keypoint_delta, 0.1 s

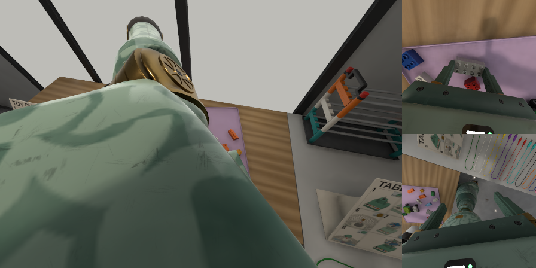R 373 165 -95, 0 100 0, 29 0 -96, 110. L -218 660 361, 1 100 0, 32 -1 95, 62. Base. Head 73 55. Camera 686, 0 82 57, 100 0 0

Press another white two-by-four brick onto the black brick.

R500500500 L500486499497500490504500511
